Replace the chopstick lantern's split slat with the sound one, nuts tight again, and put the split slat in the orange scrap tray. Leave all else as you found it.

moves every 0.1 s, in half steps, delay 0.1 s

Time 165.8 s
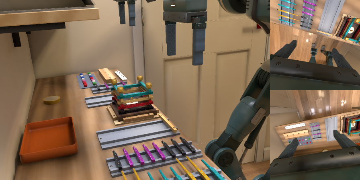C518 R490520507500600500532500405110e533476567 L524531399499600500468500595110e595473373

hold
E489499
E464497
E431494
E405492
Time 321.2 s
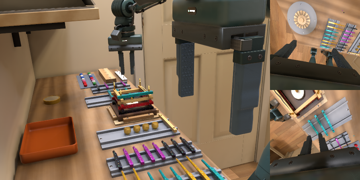C518 R490556472500600500401500514022e548485516 L519531326499600500472500596110e589473297

R514484397500578500500
R518500386500578500500
R516502387500578500500
R518502384500576500500e461480424
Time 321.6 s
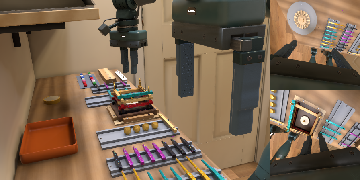C518 R493552451500600500424500565022e542480507 L519531326499600500472500596110e589473297

R515508391500574500500
R511530420500566500500
R508556456498550500500
R503558483498528500500
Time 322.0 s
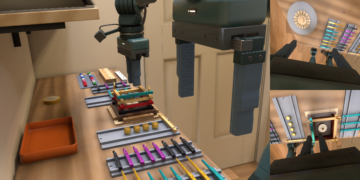C518 R495557432500600501464499593022e534478491 L519531325499600500472500596110e589473297

R501542496
R500522500
hold
hold
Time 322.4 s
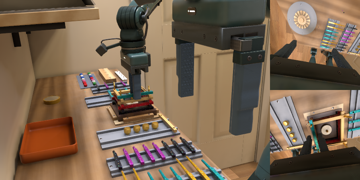C518 R495564430500600500471500596022e533482489 L519531326499600500472500596110e589473297

hold
R498498502500500500478
hold
hold
R500498500
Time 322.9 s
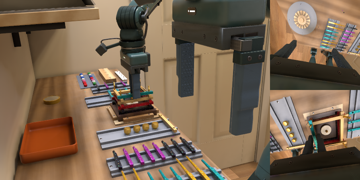C518 R495564431500600500471500596008e533482489 L519531326499600500472500596110e589473297

R500488500
R500476500
R500470500
R500468502500498500500
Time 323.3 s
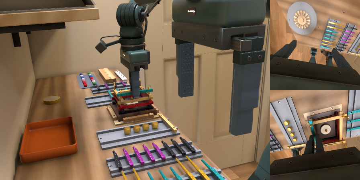C518 R495561431500600500471500596007e533481489 L519531326499600500472500596110e589473297

R500458508500490500500
R500452520500480500500
R502466553500460500500
R502486585500440500500e534498569
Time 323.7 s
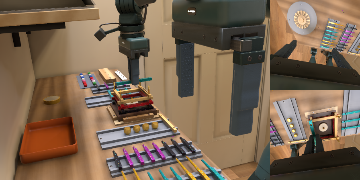C518 R495553433500600500464500593007e535477492 L519531326499600500472500596110e589473297

R502498604500428498500
R501498608502424498500
R503500607502426500500
R503500607502426500500
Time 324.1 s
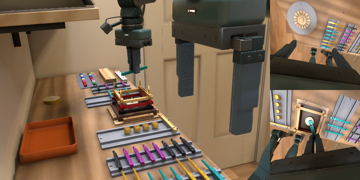C518 R496551452500600500425500566007e543479508 L519531326499600500472500596110e589473297

R502506606500426500500
R501516598500424500500
R502550563502426500500e523520526
R501582526502428500500e498520502
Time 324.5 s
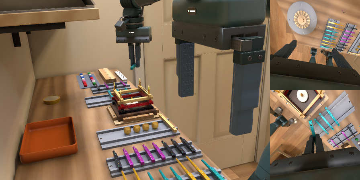C518 R497553474500600499402500518007e553484521 L519531326499600500472500596110e589473297

R501590504500440500500e486520491
R500576500500456500500e488524492
R500556498500476500500e491524494
R500538500500492500500e493522495
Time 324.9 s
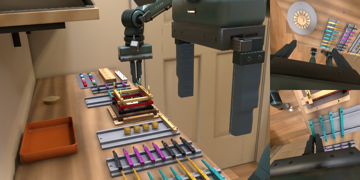C518 R497569478500600500403500475007e552489520 L519531326499600500472500596110e589473297

R500518500
R500506500
hold
hold
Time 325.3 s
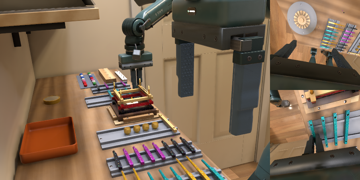C518 R497574478500600500404500471007e551491520 L519531326499600500472500596110e589473297

R502508500
R502516500
R500518500
R498512498
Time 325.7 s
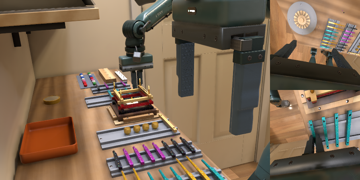C518 R497577478500600500404500471007e551492520 L519531326499600500472500596110e589473297

R500506500
R500504500500500500515
hold
hold
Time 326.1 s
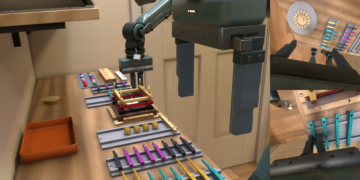C518 R497578478500600500404500471017e551493519 L519531326499600500472500596110e589473297

hold
R500496500
R500480500
R500460500
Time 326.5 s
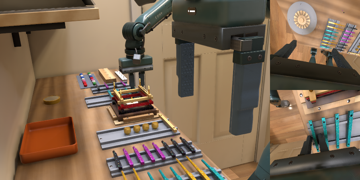C518 R497577478500600500404500471022e550493519 L519531326499600500472500596110e589473297

R500434500
R500414500
R502406491
R504408477
